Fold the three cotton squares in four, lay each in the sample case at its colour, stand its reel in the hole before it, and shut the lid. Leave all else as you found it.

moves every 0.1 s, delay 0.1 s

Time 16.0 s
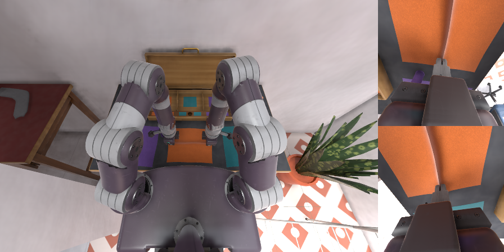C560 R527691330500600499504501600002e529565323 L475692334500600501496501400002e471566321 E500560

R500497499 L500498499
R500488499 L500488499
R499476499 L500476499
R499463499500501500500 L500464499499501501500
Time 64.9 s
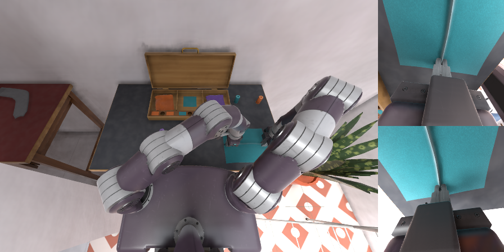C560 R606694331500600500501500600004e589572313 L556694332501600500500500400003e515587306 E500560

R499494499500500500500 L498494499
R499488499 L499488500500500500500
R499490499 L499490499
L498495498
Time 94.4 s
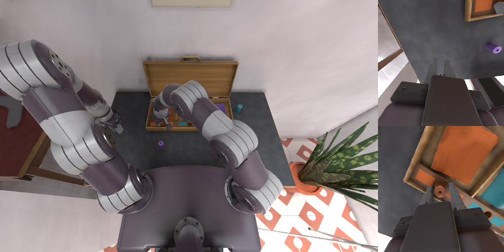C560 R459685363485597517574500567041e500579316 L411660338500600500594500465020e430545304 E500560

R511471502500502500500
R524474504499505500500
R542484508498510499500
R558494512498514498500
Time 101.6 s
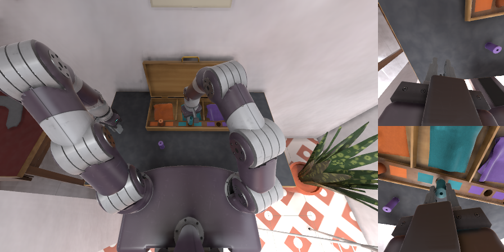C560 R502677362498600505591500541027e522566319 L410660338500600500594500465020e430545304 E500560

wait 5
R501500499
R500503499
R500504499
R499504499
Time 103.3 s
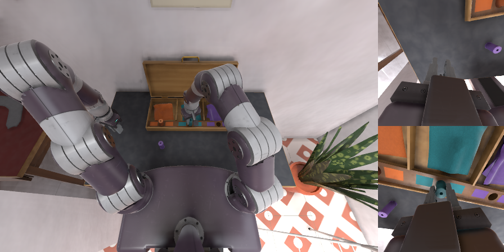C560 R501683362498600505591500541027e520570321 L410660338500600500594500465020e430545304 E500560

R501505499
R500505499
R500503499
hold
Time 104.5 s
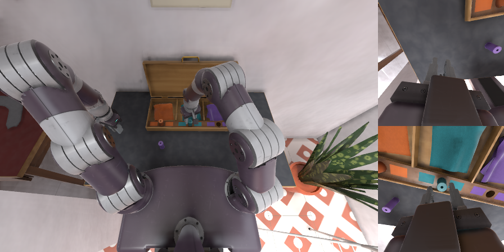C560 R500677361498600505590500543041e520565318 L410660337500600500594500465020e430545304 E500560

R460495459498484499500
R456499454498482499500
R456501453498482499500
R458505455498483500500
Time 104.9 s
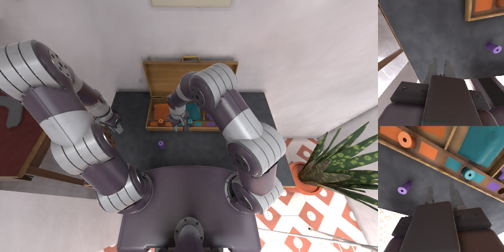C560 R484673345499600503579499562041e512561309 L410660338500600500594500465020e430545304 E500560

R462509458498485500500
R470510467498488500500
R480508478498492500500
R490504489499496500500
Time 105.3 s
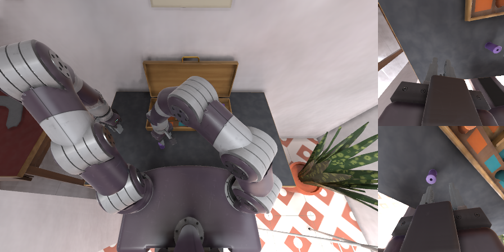C560 R468676328500600501563499578041e501564301 L411660338500600500594500465020e430545304 E500560

hold
R501500498
hold
hold
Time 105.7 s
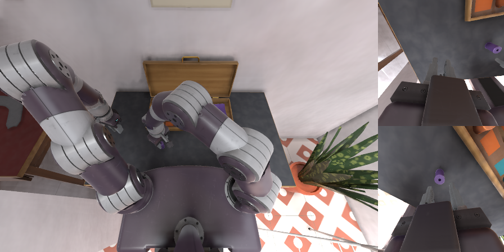C560 R465677325501600500560500580041e499565300 L411660338500600500594500465020e430545304 E500560

hold
R498505502500500500511
R495510504
R495513503
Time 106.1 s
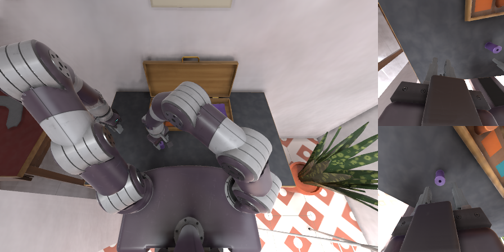C560 R464679326501600500560500580052e498566301 L411660338500600500594500465020e430545304 E500560

R497515502
R498515502
R498512501
R499506500
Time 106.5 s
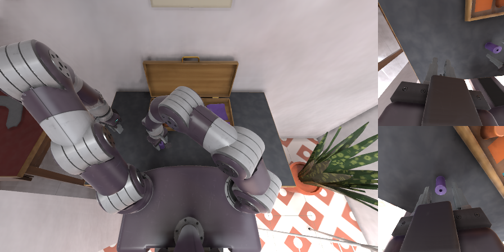C560 R462686328501600500560500580052e495572303 L411660338500600500594500465020e430545304 E500560

hold
hold
R501499499500500501460
R501499499500500501460
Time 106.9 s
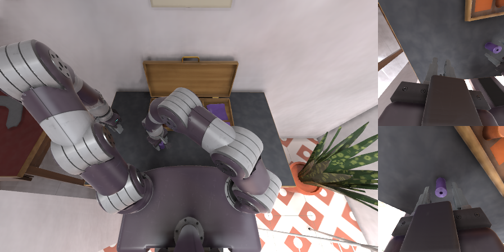C560 R462687328501600500560500580052e495573303 L411660338500600500594500465020e430545304 E500560

R501499499500500500460
R501499499500500500473
R500497499
R501488500
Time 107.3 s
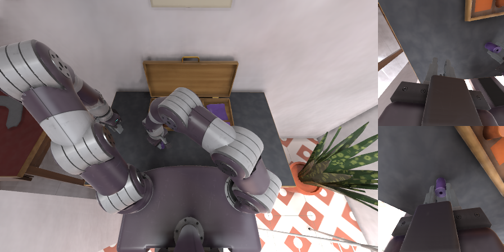C560 R462687328500600500560500580026e495573303 L411660338500600500594500465020e430545304 E500560

R501477500
R501467499
R504462499
R516467505500504499500
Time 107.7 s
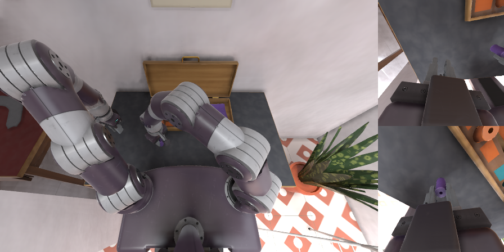C560 R462675328500600500560500580026e498567301 L411660338500600500594500465020e430545304 E500560

R530477511500510499500
R542488517500514500500
R552495521500516500500e525487513 Le501500500
R556498522500517499500
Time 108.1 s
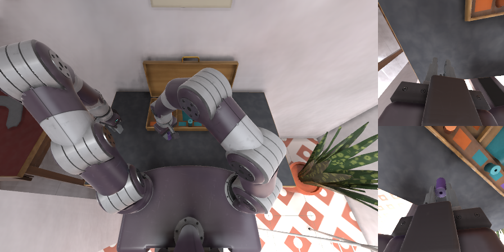C560 R476667334499600500572501569026e508558301 L411660338500600500594500465020e430545304 E500560

R557499522500517499500
R556500521500517499500
R556499521500517499500
R555499521501517498500
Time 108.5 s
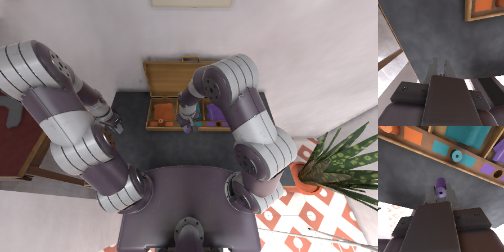C560 R500667343499600499588502548026e520554307 L411660338500600500594500465020e430545304 E500560

R557499522501518498500
R557499522500518499500
R556499522500517499500
R555500521501516499500
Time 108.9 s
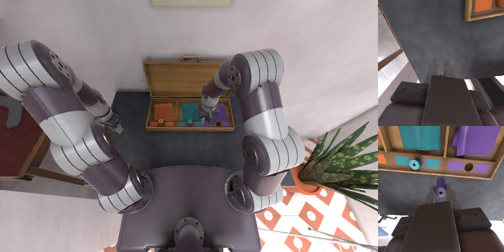C560 R524666353499600499597501523026e533553312 L410660338500600500594500465020e430545304 E500560

R551502519501516499500
R538510515500512499500
R524519508500507498500
R512522504
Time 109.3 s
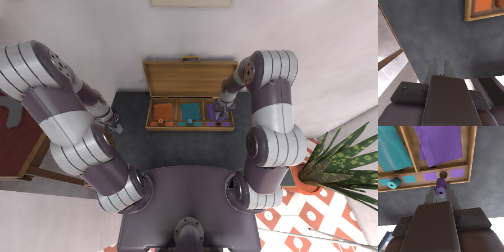C560 R543670361499600499600501503026e544556318 L410660338500600500594500465020e429545304 E500560

R503521501
R500513499501500500500
hold
hold
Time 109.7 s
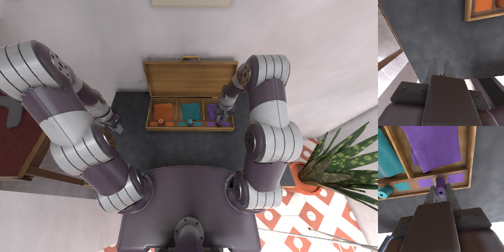C560 R545677361500600500600500502026e546562322 L410660337500600500594500465020e430545304 E500560

hold
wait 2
R500501499
R499503498
R499505498
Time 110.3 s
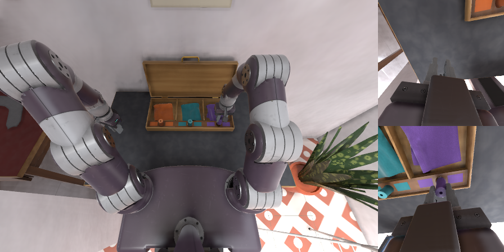C560 R545677362500600500600500502026e546562322 L410660337500600500594500465020e430545304 E500560

R499505498
R499504498
R500504499
R500505499
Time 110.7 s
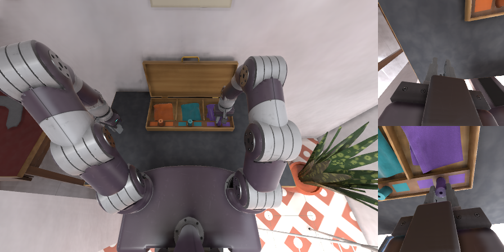C560 R544680361500600500600500502026e545564323 L410660337500600500594500465020e430545304 E500560

R501505499
R501505499
R500505499
R500504499
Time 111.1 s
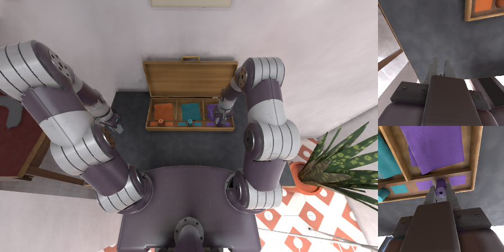C560 R544682361500600500600500502026e545565324 L410660337500600500594500465020e430545304 E500560

R501504499
R501505499
R500504499
R500502499
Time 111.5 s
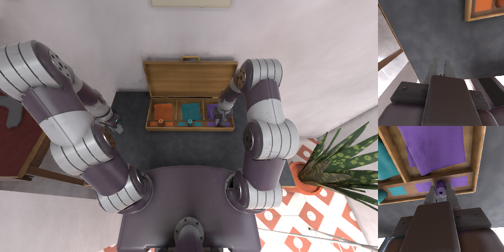C560 R544685361500600500600500502026e545567326 L410660337500600500594500465020e430545304 E500560

hold
hold
R501499499500500500514 L508494506501503501510
R501497499 L517489515503507502500
R501490499 L526483524505511502500
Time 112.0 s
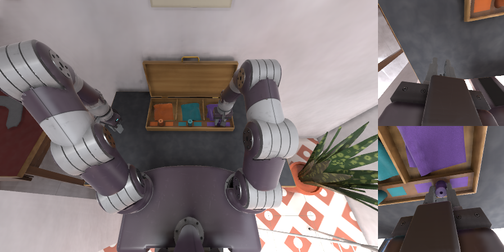C560 R544685361500600500600500502040e545568326 L412659339499600500593501463024e431545304 E500560

R501482499 L533478531507514502500
R503474498 L538475535508516502500
R508471495500499500500 L540475537508517502500
R522475488500496500500 L542474539508518502500
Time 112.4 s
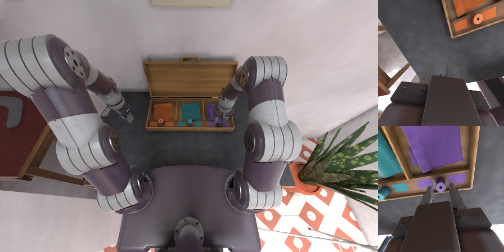C560 R544678361500600500600500502040e545562322 L425651352496599510584508446030e441541302 E500560

R536481481499493500500 L541474538509517501500
R545484476499491500500 L542473539509517501500
R549486473500490500500 L543473539509518501500
R551486472500490499500 L542473539509518501500
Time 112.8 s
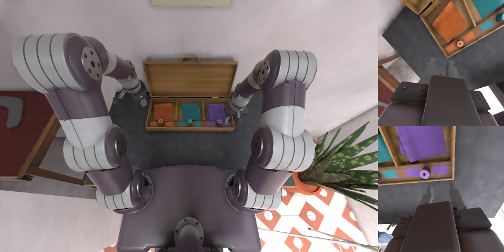C560 R558669354500600500599500511040e553554314 L443640369497597522566519428030e449540302 E500560

R550486472499490499500 L541474538509517501500
R547487473499490499500 L541474538509517501500
R543488476499491499500 L542473538509517501500
R534490481499494499500 L542473538510517501500
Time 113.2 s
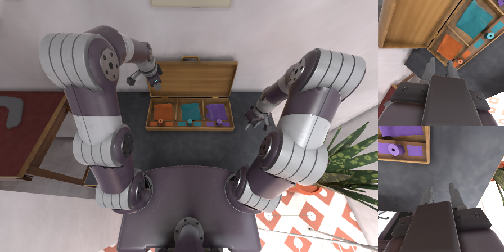C560 R579663342499600501596501527040e564549304 L462628386502594535544530416030e455542305 E500560

R523494487499496498500 L541474539510516501500
R511496493 L541473539510516502500
R503498497 L541473539510517502500
R500499499500500500500 L539478537510516503500
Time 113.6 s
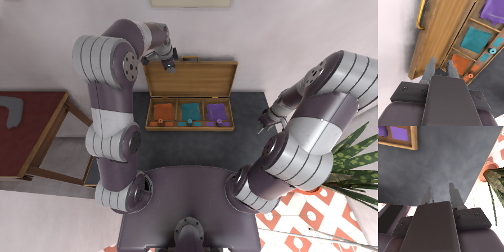C560 R590660336500600500594500533040e568547300 L481616403509589546522543412030e462547312 E500560

L536483536510514503500
L527496530508510501500
L517508524505506500500
L509516517
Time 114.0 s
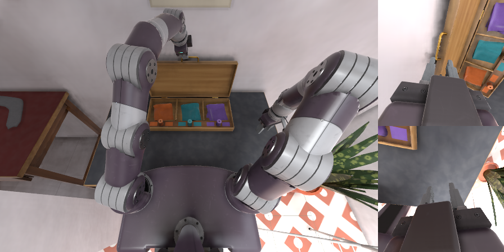C560 R590660336500600500594500533040e568547300 L496610418515583553502554416030e468556321 E500560

L504517512
L501510506
hold
hold
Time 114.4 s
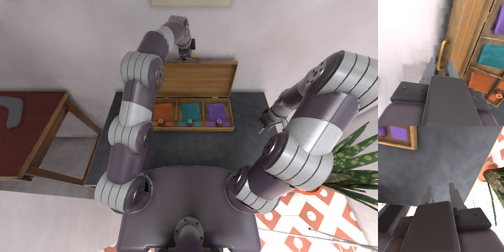C560 R590660336500600500594500533040e568547299 L499616424516582554500555417030e470564326 E500560

hold
R499499499
R498499499 L498500499
R497499499 L497499499
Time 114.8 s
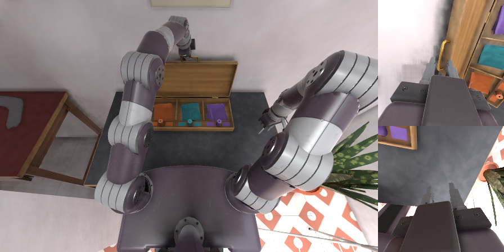C560 R590660336500600500594500533040e568547300 L499616424516582555500555417030e470563326 E500560

hold
hold
hold
L500504503
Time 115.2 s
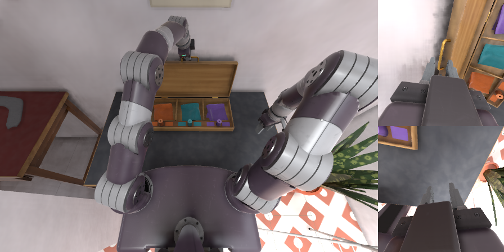C560 R590660336500600500594500533040e568547300 L499616424516582555500555417030e470563326 E500560

L501509507
L502511508
L501510507
L501508506
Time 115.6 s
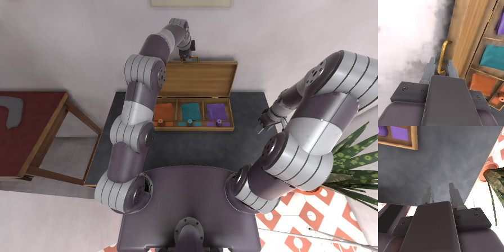C560 R590660336500600500594500533040e568547300 L500620427516582554500555417030e471568329 E500560

L501507504
L500504502
hold
hold
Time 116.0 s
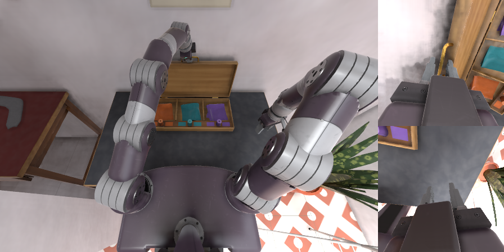C560 R590660336500600500594500533040e568547299 L500623430516582555500555417030e471572331 E500560

L499499498
hold
L499499499500500500477
hold
hold
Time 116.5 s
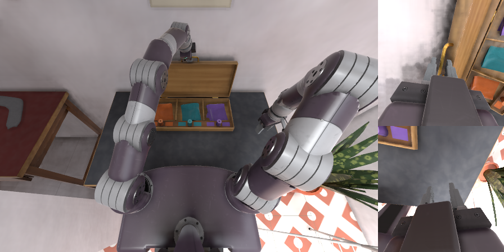C560 R590660336500600500594500533040e568547300 L500623430516582554500555417010e471572332 E500560

hold
L499498497
L499496488501500499497
L499495475501499499504
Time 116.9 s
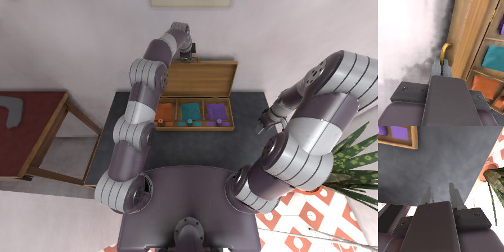C560 R590660336500600500594500533040e568547299 L500623429516582555499556417008e471572331 E500560

L499495460
L499497451
L499501449498500499500
L499505449
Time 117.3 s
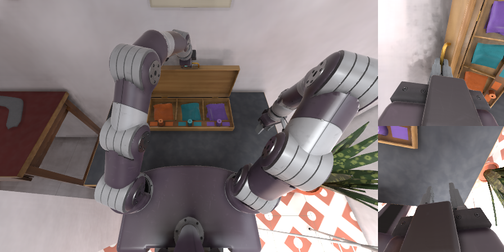C560 R590660336500600500594500533040e568547300 L500622412516581556499557418008e470555319 E500560

L499509451
L499513452
L500517452
L499520454
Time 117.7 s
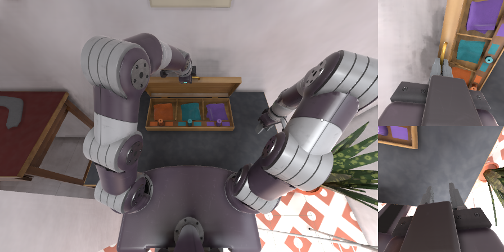C560 R590660336500600500594500533040e568547300 L500626391517581556500557418008e468544305 E500560

L499524456
L499528458
L500532460
Re500499500 L500535462e499521482
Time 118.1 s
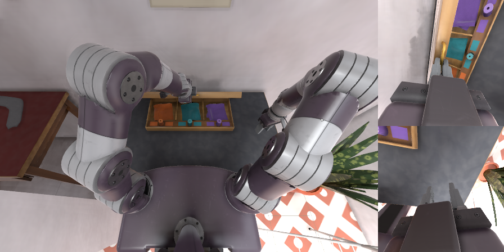C560 R590660336500600500594500533040e568547300 L500638372517581556500556417008e467542296 E500560

L499538465
L499539469
L499540473
Re500499500 L499538477499500501500e503525496
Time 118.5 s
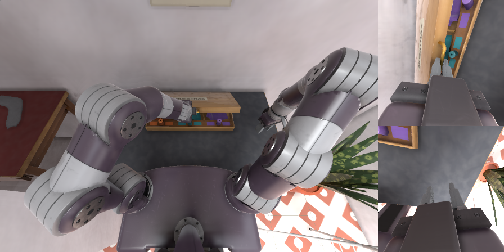C560 R590659336500600500594500533040e568546300 L501654358517581556501556417008e466554288 E500560

L499535481
Re500499500 L499533485e507518505
L498524489
L498518491e505508507
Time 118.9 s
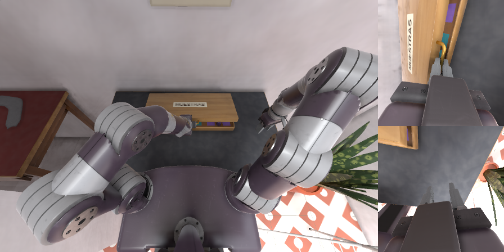C560 R590659336500600500594500533040e568546300 L501669352517581556501556417008e467565286 E500560

Re501498501 L498515493e506506507
Re501499502 L498514494e504508505
L498510495e504504505
L498506496e504502505
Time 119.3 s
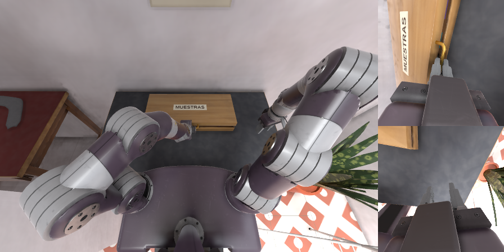C560 R590660336500600500594500533040e568546300 L501677350517581555501556417008e469571287 E500560

L498505496e503501505
L498504497
L498504497
L498503497
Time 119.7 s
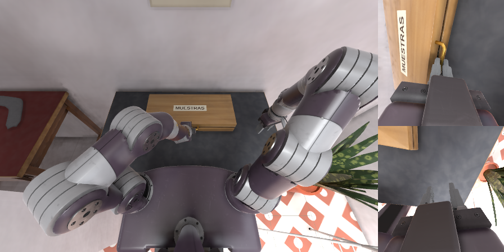C560 R590660336500600500594500533040e568546300 L501680350517582555501556417008e470572289 E500560

L498503497e504500505
L498504497e505499507
L498504497e504500506
L498503497e503500505
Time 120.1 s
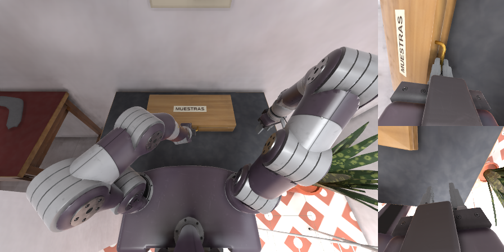C560 R590661336500600500594500533040e569547301 L501682349517581555501556417008e471574290 E500560

L498503497e504500505
L498505497e504501505
hold
hold
